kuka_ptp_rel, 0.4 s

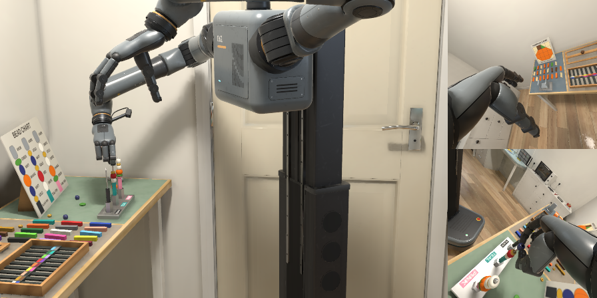R joints -18 79 -3 98 120 -66 -89, 369 -442 148, 0 6 -100, 22 97 6, 4, tips 17 31 107, 25 57 110, 6 44 68, -13 41 61. L joints 81 118 -68 128 -88 56 -143, 464 274 471, 6 -1 -100, -100 0 -6, 96, tips 17 13 122, 29 -106 123, 6 -107 125, -18 -107 121. Torso joints 804. Base. Camera 722 1416 639, -36 -90 -23, -93 38 -2

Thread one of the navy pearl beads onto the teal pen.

R: PTP_REL {A1 1.89, A2 -2.29, A3 -2.46, A4 -1.75, A5 -1.95, A6 0.16, A7 -0.89}
R: GRIP(0.0)
L: PTP_REL {A1 -0.02, A2 0.14, A3 -0.05, A4 0.03, A5 0.07, A6 -0.10, A7 -0.10}
